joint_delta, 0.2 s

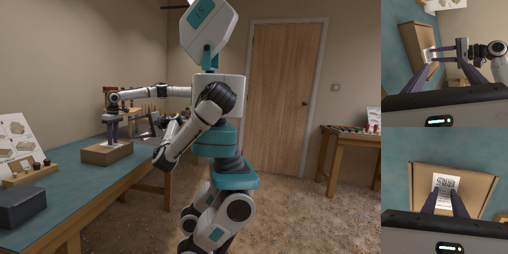R joints 90 27 -100 64 93 -80 -127, 596 -205 94, 4 -1 -100, 28 96 0, 36. L joints 36 -6 -79 106 147 86 -26, 462 -164 190, 93 -28 -26, 25 -7 97, 90. Torso joints 313. Base. Camera 134 926 434, 1 -98 -20, -100 -2 5

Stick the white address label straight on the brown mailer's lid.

R500531499584486504555500 L500500500499500499501500 B500500500
